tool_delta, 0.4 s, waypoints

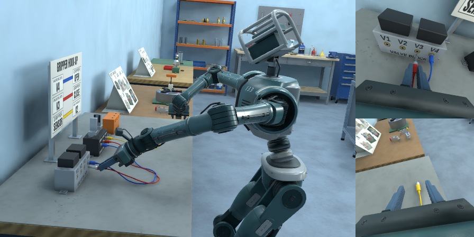R 45 542 2110, 3 59 81, 100 0 -3, 55. L -237 554 1348, -81 59 4, 4 -1 100, 12. Base. Camera 608, 2 25 97, 100 -7 0

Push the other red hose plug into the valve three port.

R500500499 L509499513501500500488 B500500500
